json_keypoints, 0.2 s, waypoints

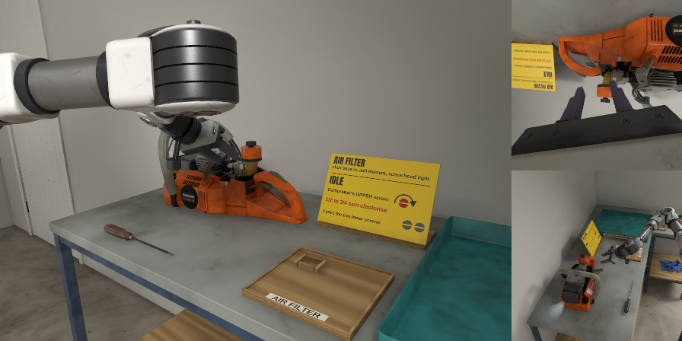R 713 156 184, 76 23 -60, -46 85 -26, 45. Base. Camera 356 -638 364, 47 85 -24, 87 -49 -4
{"arm": {"points": [621.2, 128.6, 256.2, 728.0, 128.4, 192.4, 697.9, 184.0, 175.4]}, "base": [0.0, 0.0, 0.000]}

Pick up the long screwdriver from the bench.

{"arm": {"points": [589.6, 128.7, 243.5, 694.8, 117.4, 178.3, 657.4, 158.4, 143.6]}, "base": [0.2, 0.1, 0.000]}
